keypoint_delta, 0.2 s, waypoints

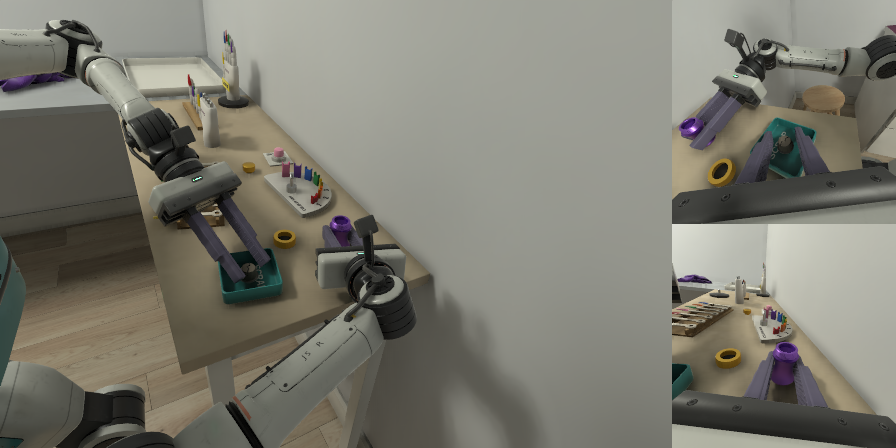R 44 416 553, -20 29 94, 98 0 21, 32. L -97 402 433, 65 57 -50, -61 0 -79, 40. Base. Camera 437, 6 58 81, 100 -10 0

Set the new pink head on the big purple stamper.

R500500500531500507468500493 L494475509502500501501500501
